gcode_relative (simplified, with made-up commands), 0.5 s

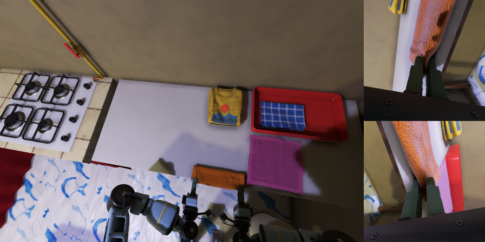R 456 -130 15, 96 1 -29, 29 -1 96, 9. L 460 88 16, 96 -1 -29, -29 1 -96, 7. Base. Camera 450 56 898, 33 15 -93, 15 -98 -11

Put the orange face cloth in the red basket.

T1 G91 G1 X23.4 Y0.0 Z45.4 A-0.1 B11.8 C0.1 S6.3
T2 G91 G1 X23.5 Y0.6 Z45.3 A0.2 B11.8 C0.5 S5.3
